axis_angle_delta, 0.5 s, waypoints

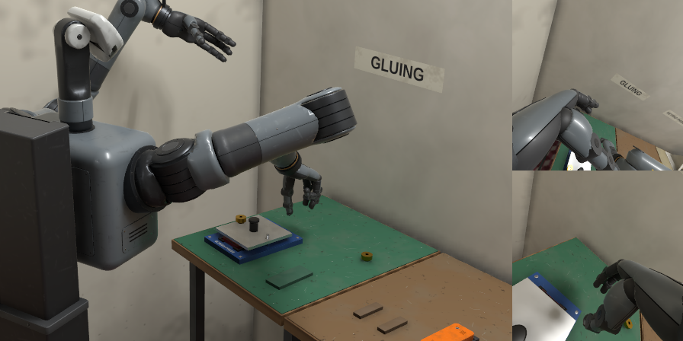R 573 -235 104, 2 -1 -100, 96 -29 3, 50, tips 17 13 124, 27 80 124, 6 80 125, -13 41 66. L 580 20 477, -21 -90 -39, -95 10 29, 96, tips 17 13 122, 29 -106 123, 6 -107 125, -18 -107 121. Camera -1000 -973 866, 82 45 -36, 49 -87 3

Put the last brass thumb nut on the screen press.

right position: 0.7 -16.4 -1.6; rotation: 0.26 0.96 0.04 1.6; thumb: 0.0 0.0 0.0; index: 0.0 0.0 0.0; ring: 0.0 0.0 0.0
left position: 0.0 0.0 0.0
